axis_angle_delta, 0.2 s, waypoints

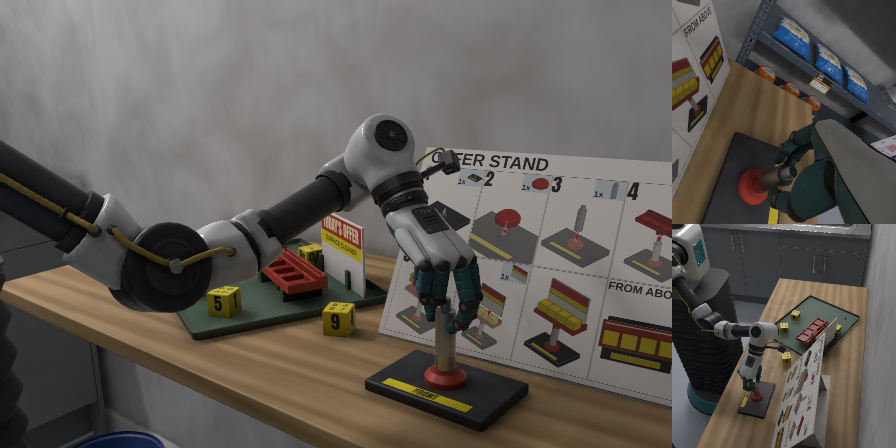R 496 -504 102, 0 0 -100, -26 -97 0, 26, tips 14 25 124, 24 67 126, 6 67 125, -10 43 56, -22 42 51. Base. Camera -181 -928 424, 73 64 -25, 65 -76 -4

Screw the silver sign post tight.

position: -0.1 0.0 0.0; rotation: 0.00 0.00 1.00 28.8; gripper: 2.7; thumb: 0.0 0.0 0.0; index: 0.0 0.1 0.0; middle: 0.0 -0.1 0.0; ring: 0.0 -0.2 0.4; little: 0.0 -0.2 0.3
base: 0.0 0.0 0.0
